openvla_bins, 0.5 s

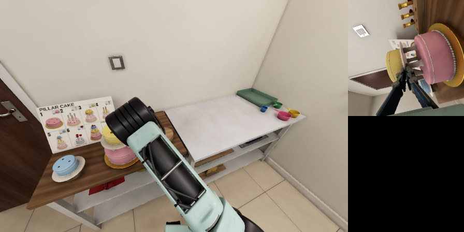R -235 146 641, -86 -33 39, -2 79 61, 3. Base. Camera 650, 0 -80 -60

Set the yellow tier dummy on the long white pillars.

128 128 128 127 129 127 35 128 128 128
